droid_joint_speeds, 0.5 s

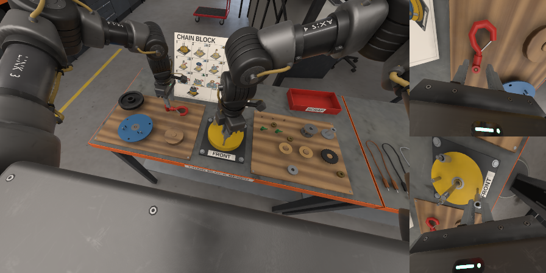R joints 108 0 -107 111 -68 11 81, 417 -9 141, 0 0 -100, -88 -48 0, 15. L joints 103 27 -126 84 -61 14 -127, 591 280 67, 0 0 -100, -100 7 0, 40. Torso joints 796. Base. Camera 117 14 589, 51 10 -86, 19 -98 0

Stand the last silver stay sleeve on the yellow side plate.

[-0.19, -0.04, -0.11, -0.06, 0.04, -0.19, -0.04, 0.93, 0.00, 0.00, 0.00, 0.00, 0.00, 0.00, 0.00, 0.64, 0.000, 0.000, 0.000, 0.000]
